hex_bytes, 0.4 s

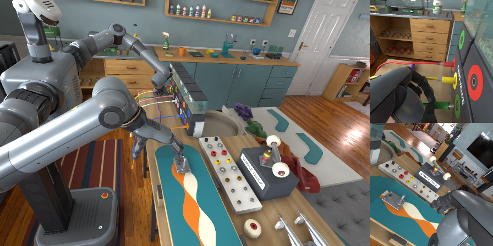R -35 396 406, 0 100 -1, 98 0 21, 96, tips 17 -13 122, 29 106 123, 6 107 125, -18 107 121. L -60 610 1207, 52 81 26, 64 -17 -75, 0, tips 15 -38 108, 24 -53 110, 6 -44 68, -13 -42 60. Base. Camera 1570, 7 56 82, 99 -12 0

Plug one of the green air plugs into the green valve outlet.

80080080080080080000080080080080080080080080080080080080085382E7F8800800800FF4800800800800800800800800800800800800800800800
